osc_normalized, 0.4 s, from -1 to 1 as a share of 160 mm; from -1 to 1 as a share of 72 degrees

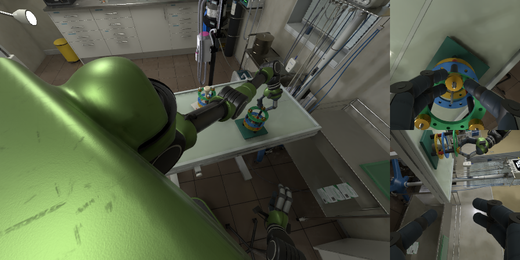R 408 -72 197, 90 40 -17, 16 7 99, 49, tips 0 -34 145, 12 33 146, -12 33 146. L 774 260 168, 0 0 -100, 13 -99 0, 22, tips 0 21 145, 12 -18 147, -12 -18 146. Base. Head 52 57. Camera 77 56 812, 34 43 -84, 79 -62 0

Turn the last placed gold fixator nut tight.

[0.000, 0.000, 0.000, 0.000, 0.000, 0.000, 0.22, 0.000, 0.000, 0.000, 0.000, 0.000, 0.000, 0.000, 0.000, 0.000, 0.000, 0.000, 0.000, 0.000, 0.000, 0.000, 0.49, 0.000, 0.000, 0.003, 0.000, 0.000, 0.000, 0.000, -0.012, -0.001, 0.000, 0.000, 0.000, 0.000, 0.000]
